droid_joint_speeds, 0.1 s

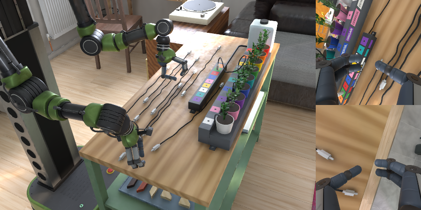R joints -1 16 82 34 -95 65, 609 -151 852, 33 -3 -95, 39 -91 16, 27, tips 0 -23 130, 12 21 131, -12 22 130. L joints 24 2 105 21 -111 -9, 539 314 908, 68 -18 -71, -72 -32 -61, 27, tips 0 23 129, 12 -21 131, -12 -22 130. Torso joints 677. Base. Camera 1034 -716 1627, -41 68 -61, 88 48 -6

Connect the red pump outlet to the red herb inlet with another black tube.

[-0.33, 0.12, -0.10, -0.29, -0.27, -0.64, 0.78, 0.000, 0.000, 0.000, 0.000, 0.000, 0.000, 0.000, 0.000, 0.000, -0.44, -0.03, 0.12, -0.79, 0.00, -0.35, 0.78, 0.000, 0.000, 0.000, 0.000, 0.000, 0.000, 0.000, 0.000, 0.000, 0.000, 0.000, 0.000, 0.00]
